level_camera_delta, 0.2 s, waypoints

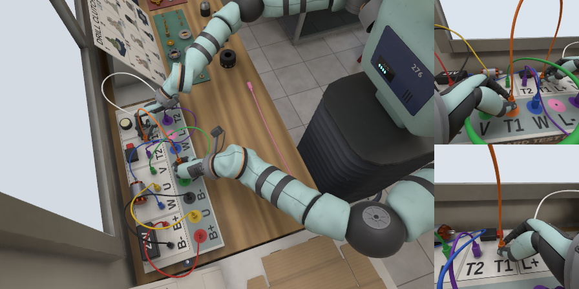R -229 691 377, -10 72 -69, -99 -1 14, 0, tips 12 32 104, 14 49 105, 5 38 53. L -123 689 296, -40 72 57, 84 3 55, 0, tips 14 -32 104, 13 -50 105, 5 -38 53. Base. Camera 746, -3 89 45, 100 3 0

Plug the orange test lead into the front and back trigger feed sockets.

R501515500500500499501t506535479i507466478m500500499 L501515501500500499501t503467480i508535478m500500500
